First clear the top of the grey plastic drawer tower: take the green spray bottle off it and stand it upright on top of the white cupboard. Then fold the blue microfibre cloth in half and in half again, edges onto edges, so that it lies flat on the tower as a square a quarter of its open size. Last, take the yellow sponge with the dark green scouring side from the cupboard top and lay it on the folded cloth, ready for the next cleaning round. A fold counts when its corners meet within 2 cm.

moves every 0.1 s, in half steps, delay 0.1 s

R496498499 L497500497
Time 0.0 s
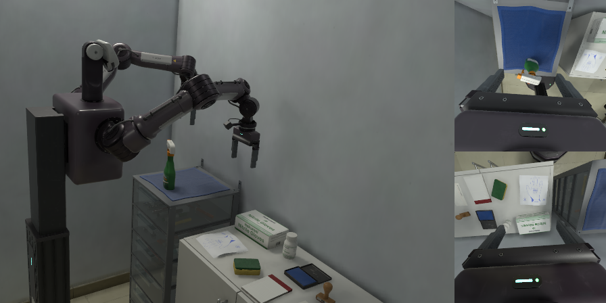C518 R527641645500600500440500580110e484565583 L460631743500600500560500420110e388559715

R492502503501498499500
R483506509504496498500
R468514520510494495500 L496498499
R454522534512490492500
R439528544518486489500
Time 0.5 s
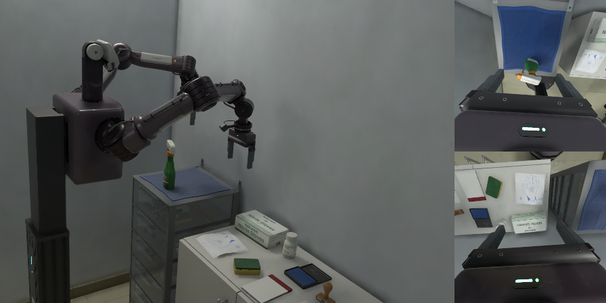C518 R523644649503600505437498578110e485566580 L460631743500600500560500420110e388559715

R426532555522482488500e511518475
R421536558522480488500e518528486
R419536559522480488500e522536496
R422536559524480489500e519530503
R422536559524480489500e514522515
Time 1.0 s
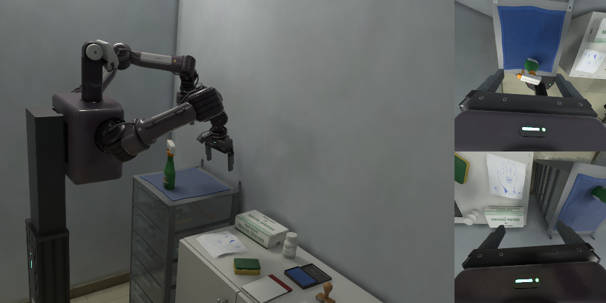C518 R503653665512596525424492564110e489572574 L460631743500600500560500420110e388559715

R421534558522482488500e511518526
R419534559522482488500e510516536
R419534559524480489500e508516542
R421534558524480489500e507518549
R421536558523480486500e506522559
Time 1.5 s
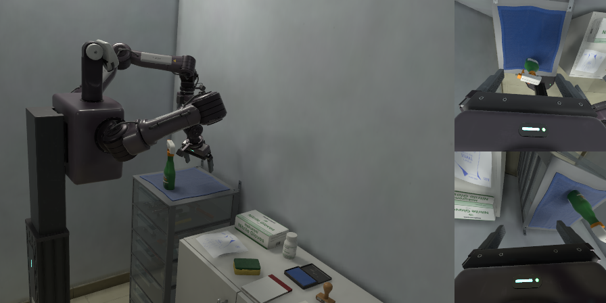C518 R482663682516586548413490547110e491576581 L460631743500600500560500420110e388559715

R421534558523480486500e502526566
R419534557522480488500e499530569
R419534557522482488500e495534574
R419534557523482486500e491538576
R419534557523480486500e487538571
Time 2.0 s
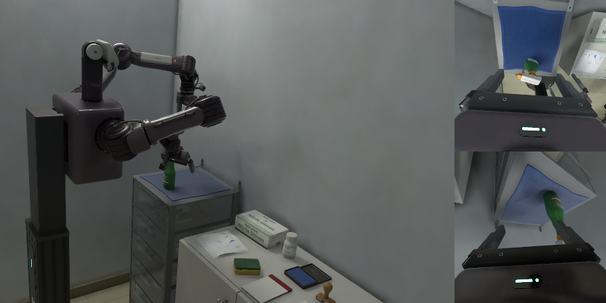C518 R460673699516572567404494529110e491583600 L460631743500600500560500420110e388559715

R428530550521482489500e482538567
R437526543518484489500e480534558
R452518532515488492500e482526543
R470512519510492495500
R485506508506496497500
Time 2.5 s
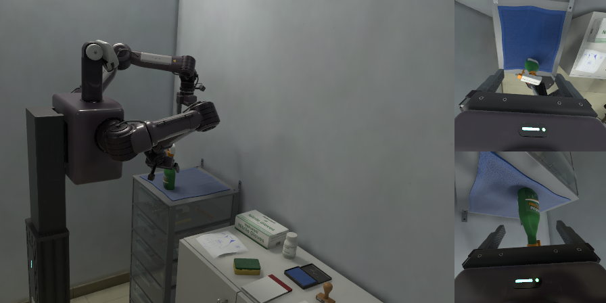C518 R443681712511558580401499515110e487592617 L460631743500600500560500420110e388560715

R496502502
hold
hold
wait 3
R498496496
hold
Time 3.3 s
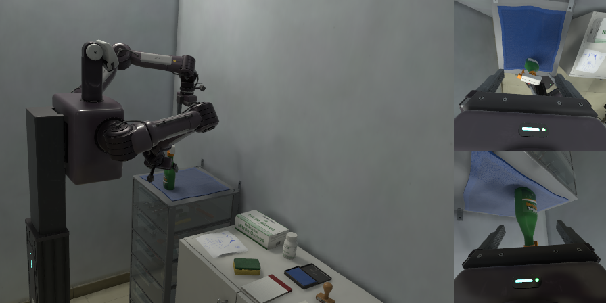C518 R442681712511557581401500513110e486594619 L460631743500600500560500420110e388560715

hold
R499500499500500500492
R500504503
R502508510
R507514522
R510522533500500500492
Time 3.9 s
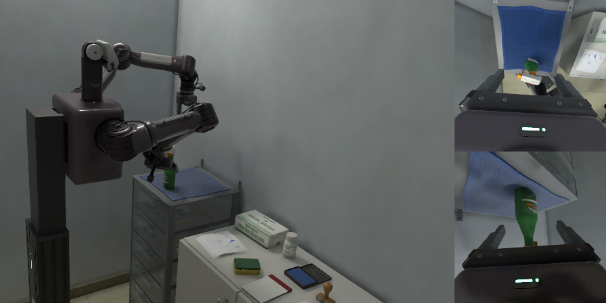C518 R442682714511557581401500513105e486594620 L460631743500600500560500420110e388560715

R509530541e486518525
R511532545500500500491e482520529
R511532545
R509528541
R506524532
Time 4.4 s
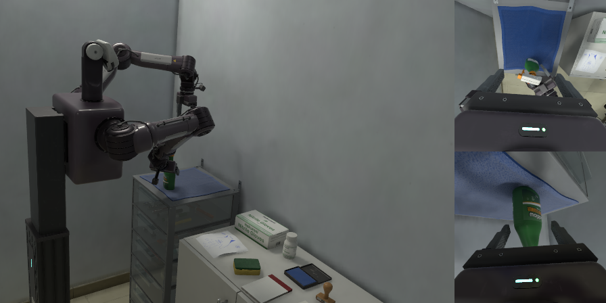C518 R446690726511558581401500513088e482600627 L460631743500600500560500420110e388559715

R504518525
R502510515
R500506508
R500502503
hold
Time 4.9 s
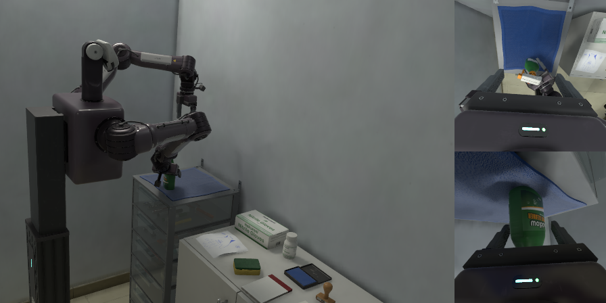C518 R447695733511558581401500513088e479606630 L460631743500600500560500420110e388559715

hold
R500498497500500500492
hold
hold
hold
R498498496500500500492
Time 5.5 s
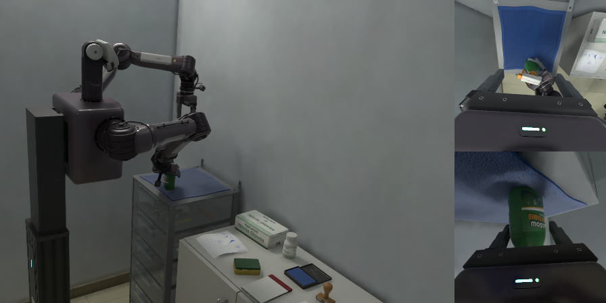C518 R447695733511558581401500513080e479606631 L460631743500600500560500420110e388559715

hold
R500498497501500499492
hold
R499498499501500501492
hold
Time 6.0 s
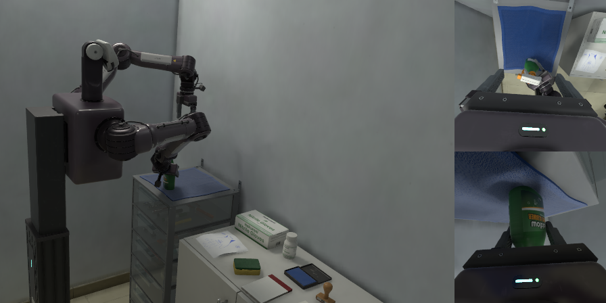C518 R447695733511557581401501513062e479606631 L460631743500600500560500420110e388559715

hold
hold
R498498496500500500492
Re497498503
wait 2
R499490499
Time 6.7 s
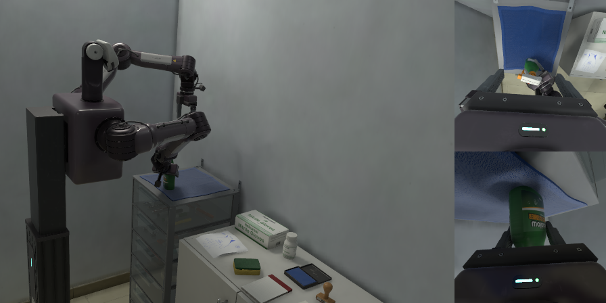C518 R447695733511557581401500514062e479605631 L460631743500600500560500420110e388559715

R500482497
R500468497
R503458494e507476490
R516454482500504500500e512468481
R532456470501508499500e520472472
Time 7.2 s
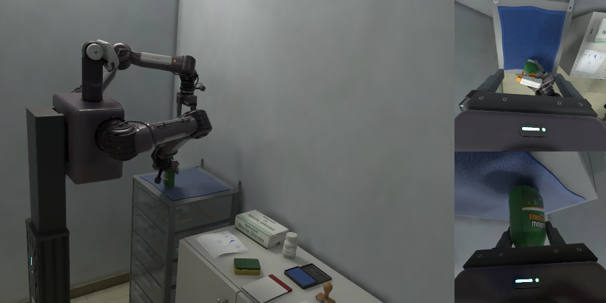C518 R447690733511558581401500513062e480602629 L460631744500600500560500420110e388559715

R550470454501514499500e528478460
R565484440501518501500e533488454
R576492431501520501500e535488446
R582496424500522500500e535492440
R582496424500522500500e542512427
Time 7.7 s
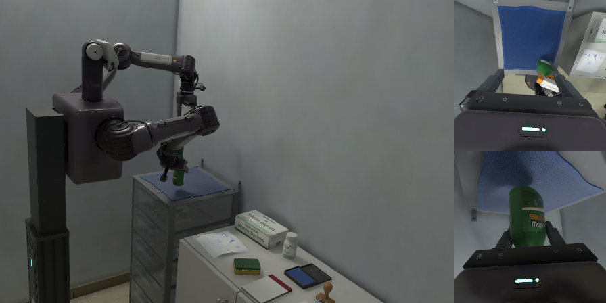C518 R462684719522557579404500527062e488596617 L460631743500600500560500420110e388559715

R582496424500524500500
R584498422500524500500e534518418
R582498424501522499500e528518415
R581500422501522499500e524526414
R581500422500524500500e518530408
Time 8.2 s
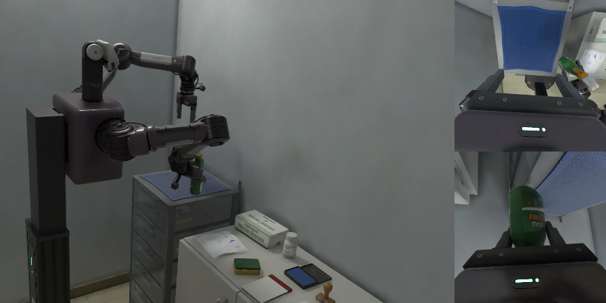C518 R485684698539557572412500547062e497599595 L460631743500600500560500420110e388559715

R581504422500524500500e512536409
R581508422500524500500e504530415
R578508422500524500500e494528417
R578508422500522497500
R578510422501522499500e489520428
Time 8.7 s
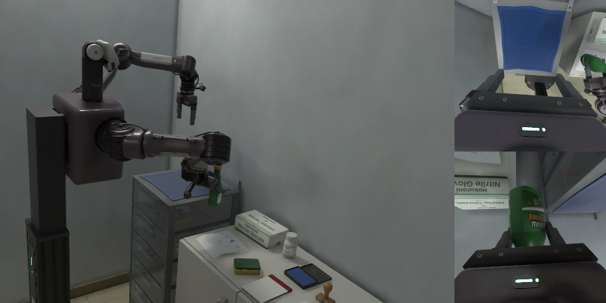C518 R508686677554558561425500566062e499607569 L460631743500600500560500420110e388560715

R578508422500524500500e485522433
R578508422500524500500e484514443
R578510422501524499500e486504455
R578510422500524497500e484508461
R575508423499524499500e484516458
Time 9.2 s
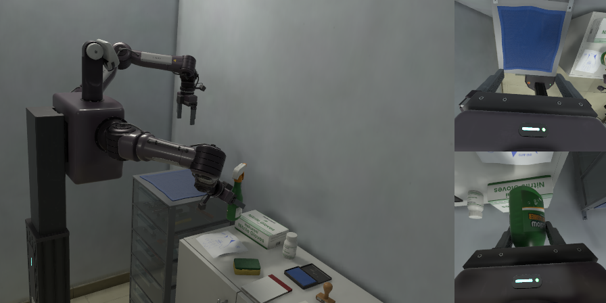C518 R530690655566557548441500581062e494611551 L460631743500600500560500420110e388559715

R575508423500524500500
R577508421500524500500
R575508423500524500500
R570510426500522500500
R562518437500518497500e501502501
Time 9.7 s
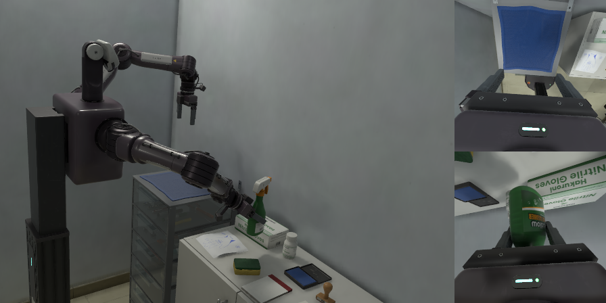C518 R552694632575558531461500592062e489614541 L460631743500600500560500420110e388559715

R551528449500516497500e508504512
R538540467501510499500e513510525
R524550479500504500500
R515550489
R507544495
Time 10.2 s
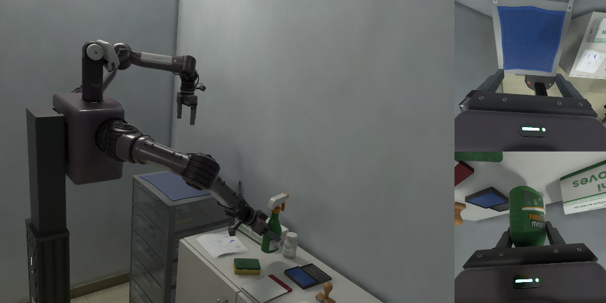C518 R566705620579557522473500596062e491616544 L460631743500600500560500420110e388560715

R503532497e507522519
R500518497e502522510
R497504500
hold
R496494502
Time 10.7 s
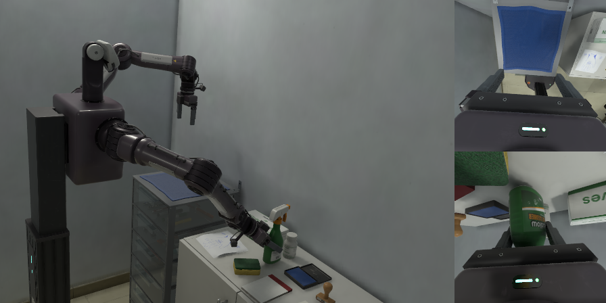C518 R568714619579558522473500596062e492621547 L460631743500600500560500420110e388560715

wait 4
R494494500
hold
hold
R496494502
hold
R496496502
R496500499
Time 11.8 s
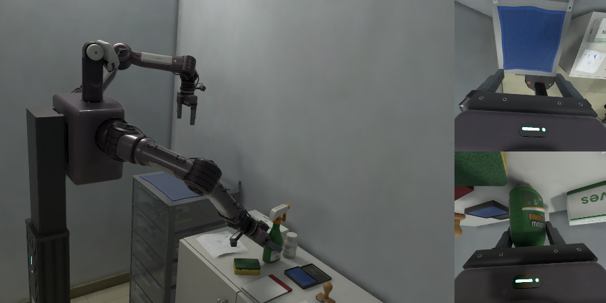C518 R568713619579557522473500596062e492621547 L460631743500600500560500420110e388560715

R496502499
R496504499
R497504500
R497504500
R496504499
